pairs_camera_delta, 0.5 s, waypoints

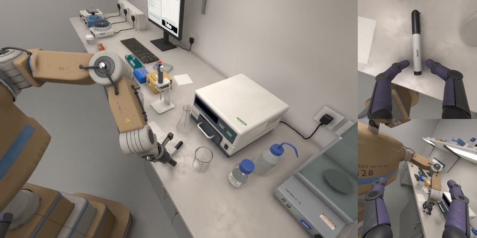R -240 141 172, -28 -68 68, 89 -46 -8, 126, tips 0 -74 146, 0 74 147. L -53 169 739, 19 37 91, 81 47 -36, 34, tips 0 25 146, 0 -25 147. Camera 679, 6 -67 -74

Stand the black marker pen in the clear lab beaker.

R: position x=+0 y=+0 z=+0 | L: position x=+0 y=+0 z=+0 grip=-10 thumb thumb_x=+0 thumb_y=-5 thumb_z=+0 index index_x=+0 index_y=+5 index_z=+0
